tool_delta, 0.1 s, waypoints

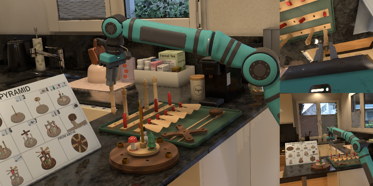R -142 363 1622, -17 98 12, -58 0 -81, 19. Camera 1469, -2 25 97, 100 8 0

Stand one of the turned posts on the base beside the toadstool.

R509516488500498500481
